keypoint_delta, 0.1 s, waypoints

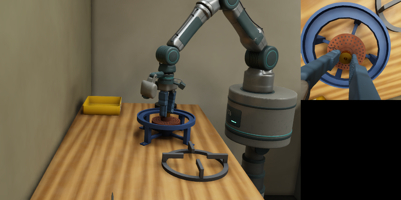R 74 413 1328, -1 100 0, -62 -1 -78, 30. Camera 522, 1 26 97, 100 -4 0

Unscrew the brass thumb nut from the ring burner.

R510499497475500481529501519
